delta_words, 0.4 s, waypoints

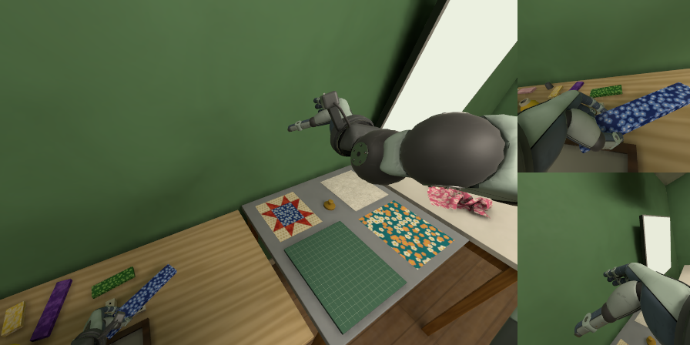R 99 151 407, -64 31 70, 64 -28 71, 81, tips 13 -10 103, 18 89 104, 3 90 105, -11 90 102. L -394 672 218, 25 84 47, 88 0 -47, 26, tips 14 -13 104, 13 -64 106, 6 -38 52, -9 -36 47. Base. Head -14 36. Camera 779, 0 60 80, 100 0 0

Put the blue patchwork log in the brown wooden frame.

R right 0 L left 4 down 16 near 50 ccw 17 close 15t501483497i502518496m500501500r500500500 B500500500
